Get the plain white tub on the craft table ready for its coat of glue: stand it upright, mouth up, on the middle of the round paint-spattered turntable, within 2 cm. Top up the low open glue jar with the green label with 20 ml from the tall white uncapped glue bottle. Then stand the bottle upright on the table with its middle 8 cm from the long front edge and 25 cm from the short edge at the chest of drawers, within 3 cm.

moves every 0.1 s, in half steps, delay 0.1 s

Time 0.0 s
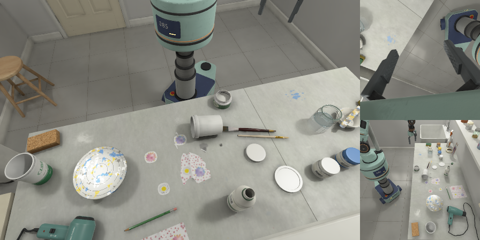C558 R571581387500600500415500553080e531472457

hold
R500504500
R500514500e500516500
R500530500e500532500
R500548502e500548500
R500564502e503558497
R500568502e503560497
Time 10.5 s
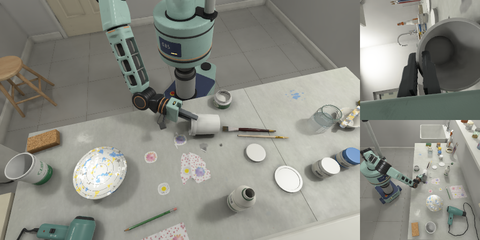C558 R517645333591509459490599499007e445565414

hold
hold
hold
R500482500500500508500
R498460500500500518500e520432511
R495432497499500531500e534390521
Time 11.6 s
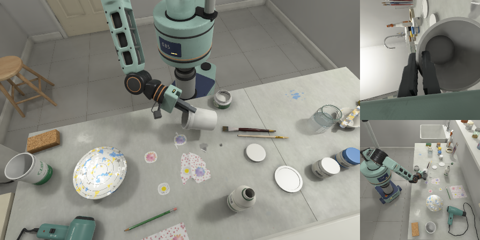C558 R513631331586531458466594498007e452543419

R410466448498502551500
R398478438498500551500
R390486435498500553500
R385490431498500553500
R383490431498502553500
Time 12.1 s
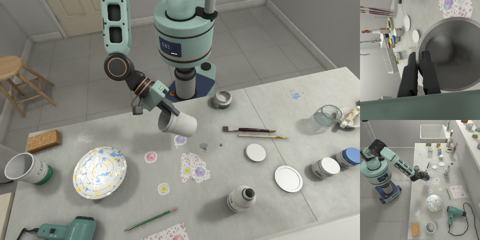C558 R496624321571557458436577497007e462532421

R381490430498502551500
R381492430498502551500
R379492432500502553500
R379492432500502553500
R379488432498500553500
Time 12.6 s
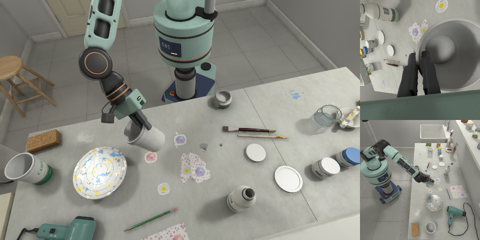C558 R473623308547577457414551497007e468536416

R379490432498500553500
R380494432498500553500
R386512434498502551500
R393532439499502547500
R417548453497500536500
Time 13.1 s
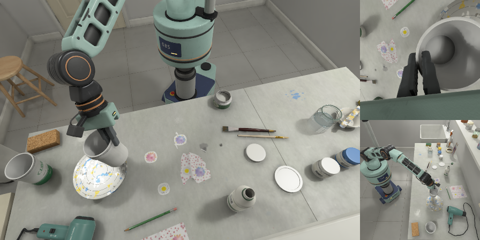C558 R448622294515589456401516497007e471553406

R442552468498500526500
R467540482498500516500
hold
hold
hold
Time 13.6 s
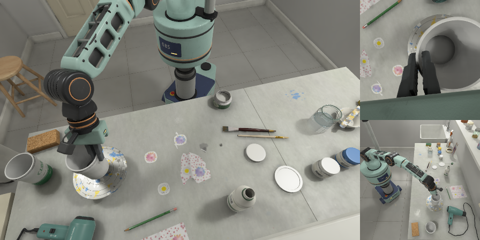C558 R438629288502590456400501497007e470563402

hold
hold
R498512500500500498500
R499524498501500496500
R497532497501500494500
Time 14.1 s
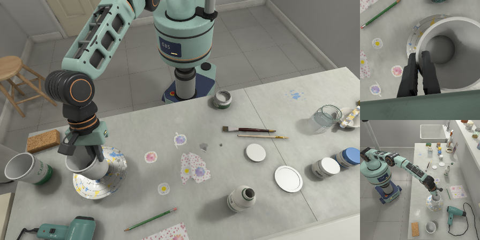C558 R438630288502590456400501497007e470563402

R499530498501500496527
R500520500
hold
hold
hold
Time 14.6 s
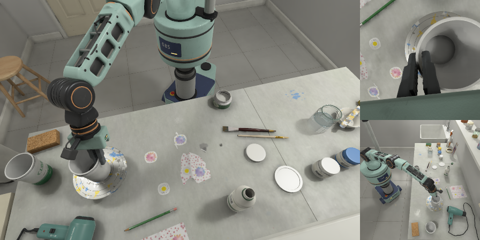C558 R438635288504590456400503497007e469568402

hold
hold
hold
hold
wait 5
R500478510500500500540
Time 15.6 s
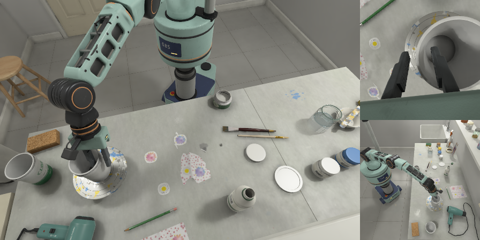C558 R438635288504590456400503497034e469568402

R499454522500500500540
R499420537500500500540e519400525
R503400546500500498540
R527396533499506487538
R552406515498512475500
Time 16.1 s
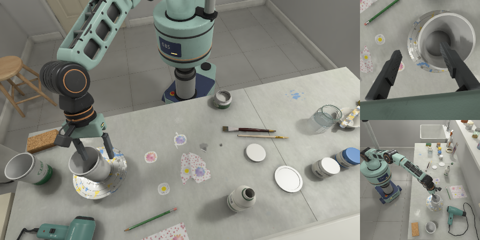C558 R438624293504590456400503497078e471556404

R579430488496516464500
R594454469498518458500
R599468458496520458500
R595476457498518458500
R581480462496516464500
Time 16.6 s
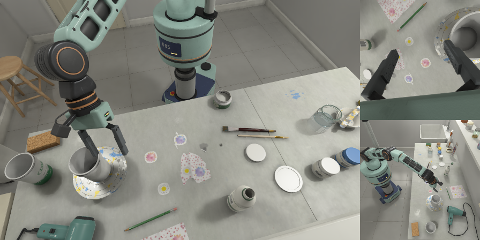C558 R453612289520586453404526508080e473550406

R563486470496512472500
R538490480498508483500
R521494491
hold
hold
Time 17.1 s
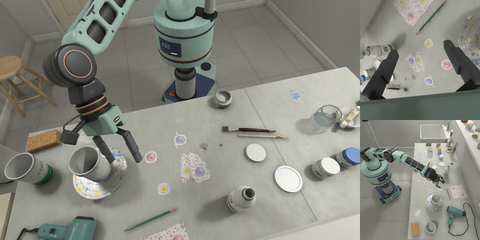C558 R463610284529582450410540514080e474554404

hold
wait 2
R504500499499500498500
R513502497500502492500
R528506496500504484500
R547510493500508475500e509502496
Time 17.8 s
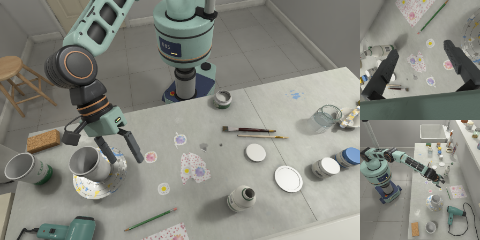C558 R464610284530581450411543515080e474554404

R566512491500510467500e514500495
R583512487502514457500e515504497
R598514486504518448500e515506495
R608514487507522438500e516506494
R617512485508526432500e518504494
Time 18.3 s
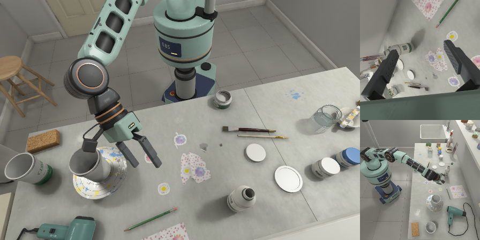C558 R478613282546572447426563522080e476555404

R623510484512530425500e520504494
R623508484515534421500e522502495
R621508486520536416500e522506493
R614508486525540413500e524506493
R606510486529542412500e525508492
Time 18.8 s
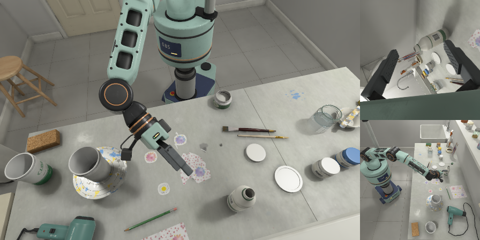C558 R501615279565548441472587540080e480556402

R597516488533544413500e524506493
R584522491537544414500e524506493
R573530495538544417500e524506495
R566536499542544420500e524506493
R559544504543542424500e524506495
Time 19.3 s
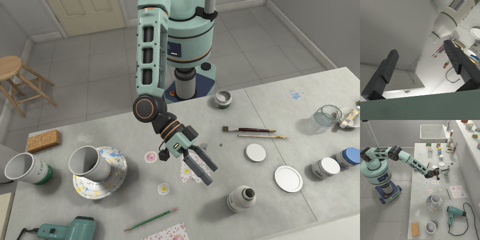C558 R519619276566524429536573558080e484557401

R550548508544540428500e524506495
R540552512543538434500e522506495
R536554515541534442500e521504497
R533552516537532449500e519504496
R526550519533528457500e517502498
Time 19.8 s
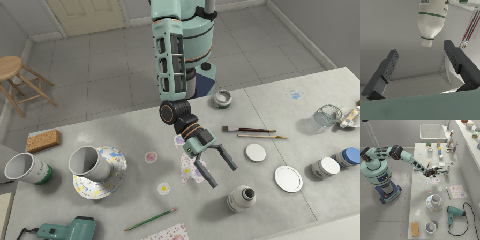C558 R528628278556517419576530558080e489558400

R522544518529524464500
R517538516523518471500
R513528513517514479500
R508518508
R505510505506504493500
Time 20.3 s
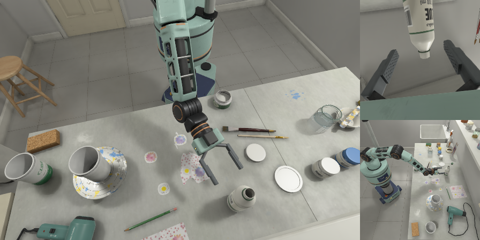C558 R532636281548520415587502549080e491559400

hold
hold
hold
R510502486
R520508468
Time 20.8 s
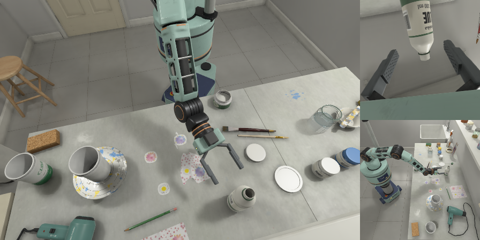C558 R532637281547521414588500548080e491559400

R536514443
R546520427
R550520419
R547520423
R541516434
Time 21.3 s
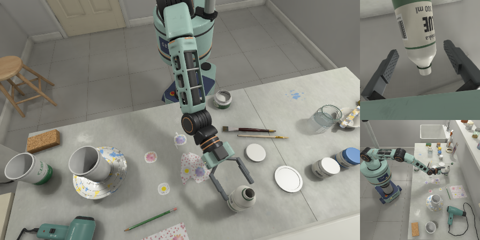C558 R540641269548521415587500549080e495571397

R529512447
R518506467
hold
hold
R502498499500500502460
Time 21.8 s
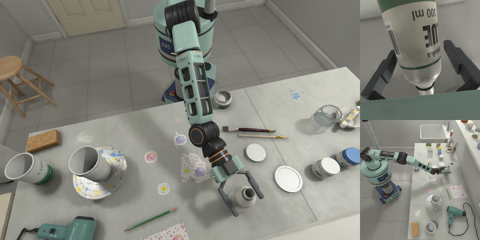C558 R544643261547521414587500548080e501585395

R502498499500500502460
R500498500500500500460
hold
R500498500500500500460
R500500500500500500490
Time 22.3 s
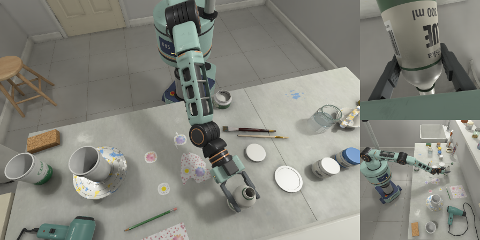C558 R544643261547521414587500548057e501586395

R500500500500500500490
R500500500500500500490
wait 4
R500476510
R499452522498498501500
R495432556492494506500e482378514
R490428592487488511500
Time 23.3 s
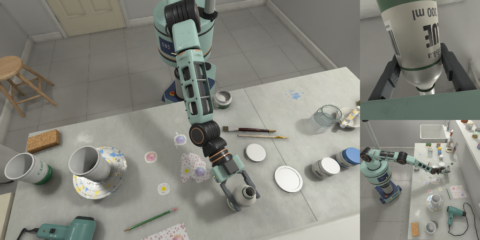C558 R544641262547521415587500549057e501583395

R485446624481482518500
R480466645476476523500
R481484656474474525500
R482494662473472526500
R481496664473472526500
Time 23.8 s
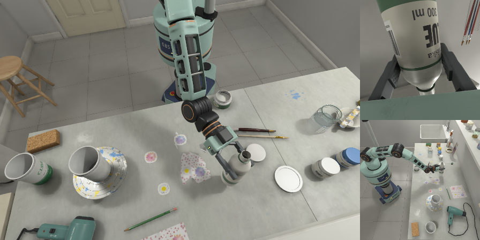C558 R542631284555517418581516557057e496556401

R481496664473470526500
R483498665471468526500e486438532
R484502661471468528500
R485504655468466529500
R487504647468466529500
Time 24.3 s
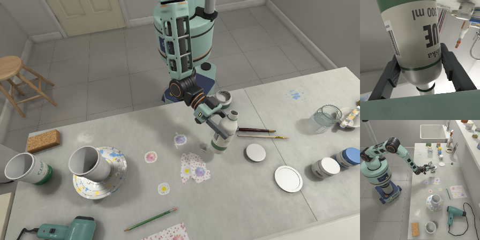C558 R538631318568514428562543566057e492540408

R488506637468466529500
R490508629468466529500
R490508617468466529500
R491510607471468528500
R492508586474472525500
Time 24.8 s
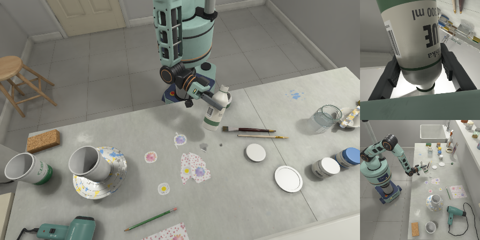C558 R536633341578515439539564566057e490536411

R494506568479478518500
R498504543487486511500
hold
R500500510497496503500
hold
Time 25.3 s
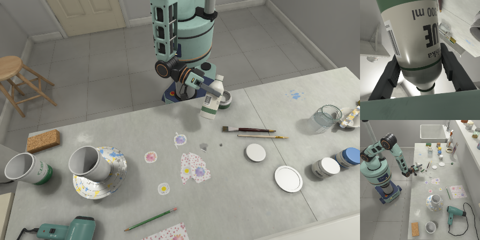C558 R535634353584517448522576561057e490534412

hold
hold
hold
hold
hold
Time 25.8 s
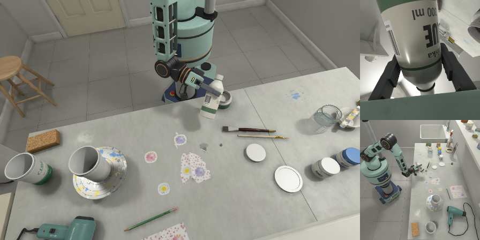C558 R535634354584518449521576561057e490533412

hold
hold
hold
hold
hold
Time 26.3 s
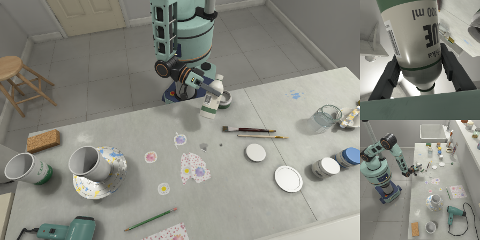C558 R535634354584518449521576561057e490533412

R505506495491500502500
R509516488484500506500e514520485
R515528479472500512500
R521538474465500516500
R522544477459500517500
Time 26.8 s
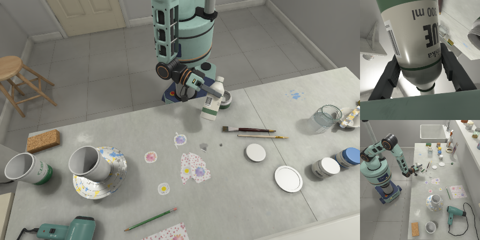C558 R536636352584517448519581556057e491536411

R519548480457502518500
R519546490457502518500
R515542497457502518500
R511534505463500516500
R508526508472500514500
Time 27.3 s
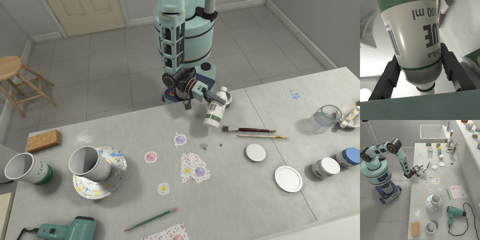C558 R540645349582511443509595531057e494546405

R504516507
R503506505491500504500
hold
hold
hold
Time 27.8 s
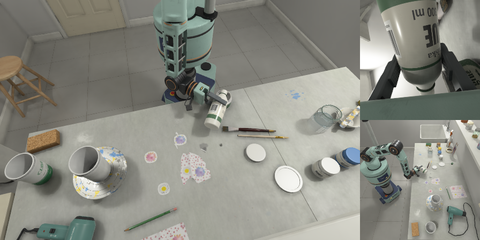C558 R541649350581509442503598520057e496551403

hold
hold
hold
hold
hold
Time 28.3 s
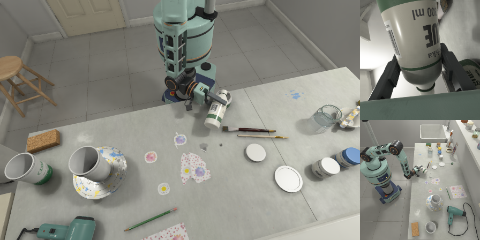C558 R541649350581509442503598519057e496551403

hold
R500494502488500505500
R498488501477500509500e510496500
R497484503470500513500e516498500
R497482503468500513500
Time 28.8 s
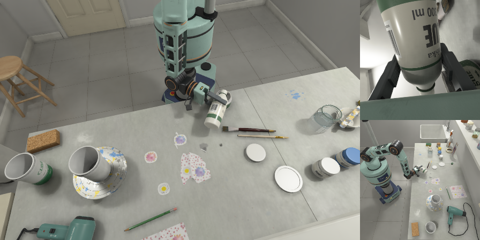C558 R541648350581508442501599515057e496551403

R500486502477500511500
hold
hold
hold
R500498502
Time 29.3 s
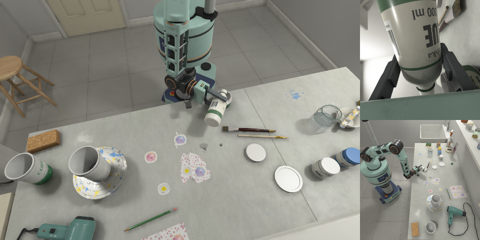C558 R541646350581505441495600502057e498550403

hold
hold
hold
hold
hold
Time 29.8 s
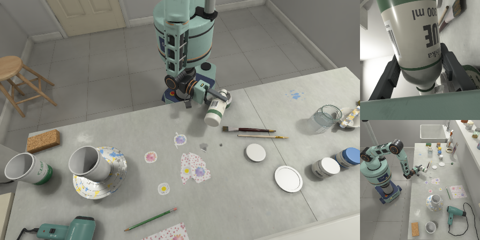C558 R541646350581505441495600501057e498550403

hold
hold
hold
hold
hold
